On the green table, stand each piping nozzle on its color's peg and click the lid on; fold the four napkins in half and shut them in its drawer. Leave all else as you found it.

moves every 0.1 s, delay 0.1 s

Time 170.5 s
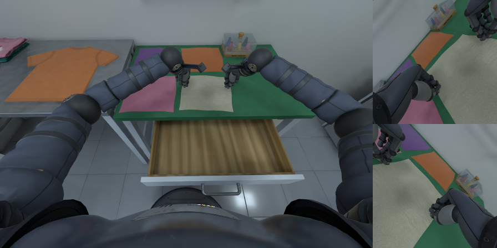C557 R550616378500600500480500598000t514543624i522551626m503551626r487551622l472553609e609575295 L499616381500600501470501405000t513457624i522450626m503450626r488449622l472447609e424580313 E500557

L500500499t501498499
Ri499497499 Lm501500500
Lt501497499m501501500
Ri499498499
Lt501496499
Lm500501499
Lt501497499
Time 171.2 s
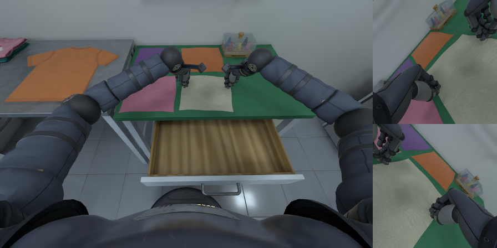C557 R550616378500600500480500598000t514543624i522552626m503550626r487551622l472553609e609575294 L499616381500600501470501405000t513458624i522450626m504450625r488449622l472447609e424580313 E500557

hold
hold
Lt501496499
hold
hold
Lt501497499
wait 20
Rt500499500i500502501m500503501r500504501l499504501 L500500500t500501500i501496501m500496501r499496501l499496501
Rt499479503i503521504m499517503r499520503l497518503 L500501500t500520503i502477504m499483503r499481503l496483503
R499501500t500458502i501539502m498541502r498539502l498537499 L501501500500499500500t500541501i503458502m499464502r499461502l497465500
R499502500t500455499i500541499m501542499r500540499l501538495 L501501499t501544499i501456499m500458499r500460499l501463496
R499502499501501500500t501470497i498527497r502526497 L501502499i498472497r501473497l503474494
R499502499i498514497m502513497r502513497l503511496 Li497485496m501485497r501488497l503487495
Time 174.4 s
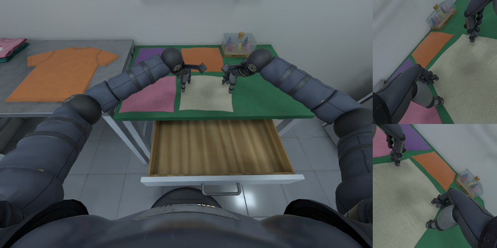C557 R550617378500600500480500598064t514508627i523587629m502586628r486586624l470587610e609575295 L499617381500600501471501404061t514493626i524416629m503417628r486414625l469414610e425580313 E500557

Ri498504498l501505498 L501502500m501495499r501495498l501494497
R499502500t501499500i499501499 L501502500501499500500t501501501i499496498
R499502500500501500500i500502499 L501502499t501500501i500496498
R499502500i500505498 L501502499i500496498r500499500l500498499
R498502499501500500500 L501502500t500499500i500496498
